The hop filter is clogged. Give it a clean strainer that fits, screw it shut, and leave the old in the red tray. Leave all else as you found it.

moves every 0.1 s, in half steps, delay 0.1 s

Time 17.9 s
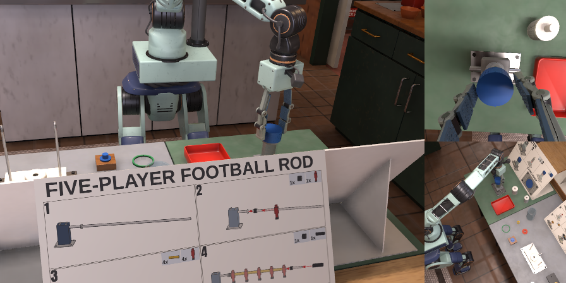C530 R545639511499600500419500442066e480546565

hold
hold
hold
R500500500500532500500
R500500500500566500500
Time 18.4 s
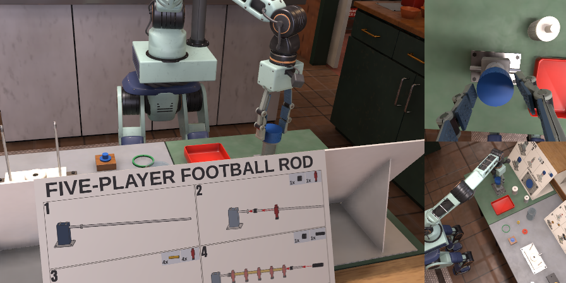C530 R545639511500600500418500443066e480546565

R500498500500590498500
R500500500500602498500
R500500500500608500500
R500500500502612500500
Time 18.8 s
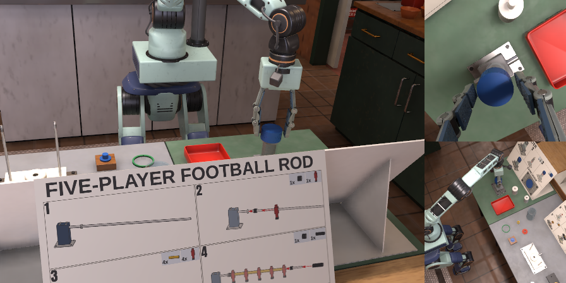C530 R545639511500600500400500510066e483544568

R500500500502612500500
R500500500500612500500
R502500500500610500500
R500500500500610500500
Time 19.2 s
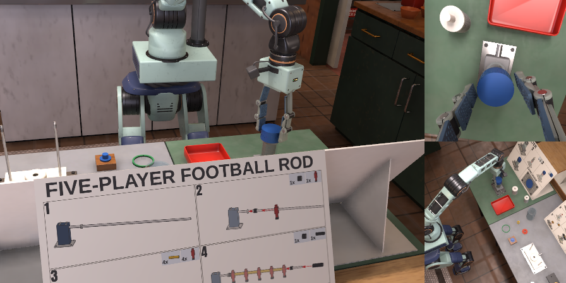C530 R545639511500600500441500581066e488541571

R498500500500610500500
R500500500500612500500e517496512
R500500500500610500500
R500500500502612500500
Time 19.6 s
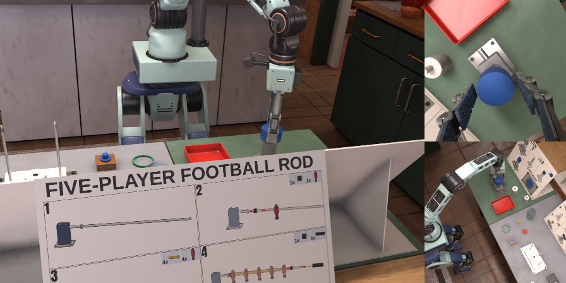C530 R546639511500600500520500598066e492540575

R500500502502610500500
R500500500500612500500
R500500500500610500500
R500500500500610500500
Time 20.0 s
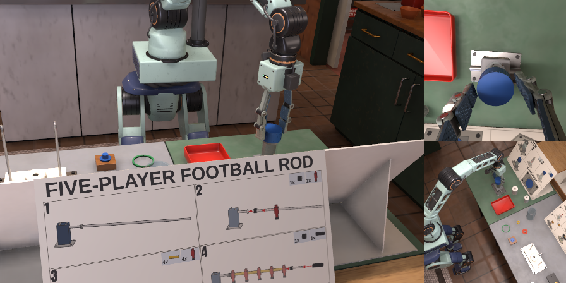C530 R546639511500600500586500550066e497539578

R500500500500610500500
R500500500500610500500
R500500500500612500500
R500500500500612500500
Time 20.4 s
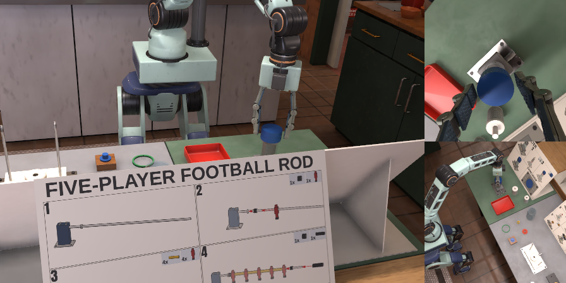C530 R545639511500600500595500470066e502539581

R500500500500610500500
R500502500500610500500
R500502500500612500500
R500500500500612500500
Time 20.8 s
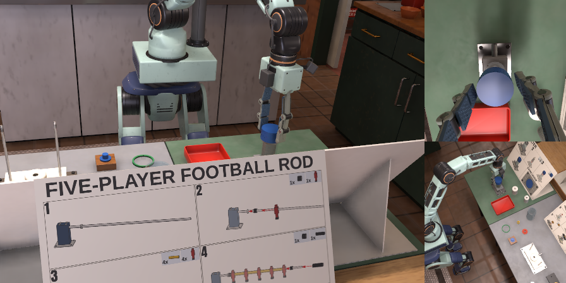C530 R546639511500600500541500409066e507539584

R500498500500610500500
R500500500500608500500
R500502500500610500500
R500502500500608500500
